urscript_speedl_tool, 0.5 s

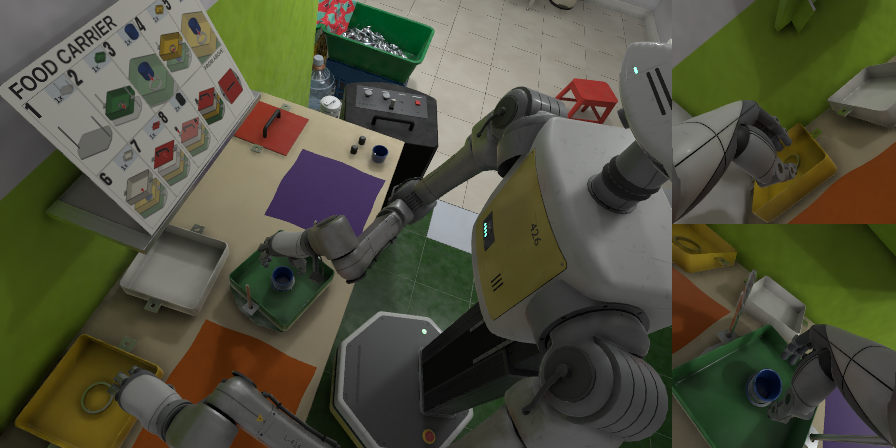R -10 906 450, 2 100 0, -94 1 34, 72, tips 11 7 134, 25 95 136, 6 95 135, -12 95 131. L -257 861 149, -33 93 18, 82 38 -43, 28, tips 15 -28 134, 25 -72 136, 6 -72 135, -11 -73 131. Base. Camera 1817, 11 83 54, 99 -14 0

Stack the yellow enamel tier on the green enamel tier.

speedl(in_tool([0.000, 0.000, 0.000, 0.00, 0.00, 0.00]), a=5) # right
rq_move(77) # right
set_thumb([0.000, 0.000, 0.000]) # right
set_index([0.000, 0.000, 0.000]) # right
set_middle([0.000, 0.000, 0.000]) # right
set_ring([0.000, 0.000, 0.000]) # right
speedl(in_tool([-0.089, 0.001, 0.091, 0.03, 0.00, -0.01]), a=5) # left
rq_move(188) # left
set_thumb([0.000, 0.000, 0.000]) # left
set_index([0.000, 0.000, 0.000]) # left
set_middle([0.000, 0.000, 0.000]) # left
set_ring([0.000, 0.000, 0.000]) # left
set_base([0.000, 0.000, 0.000])
